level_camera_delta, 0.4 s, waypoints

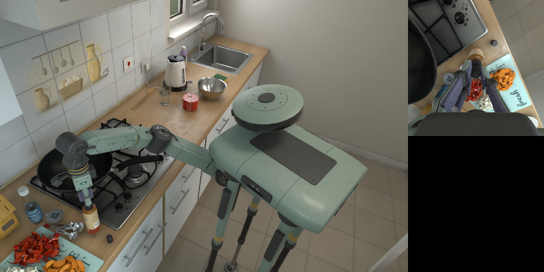R -338 828 606, 2 100 -3, 53 -4 -84, 16. Base. Camera 1934, 6 63 77, 100 -10 0

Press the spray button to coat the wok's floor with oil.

R515502487502415504492 B500500500
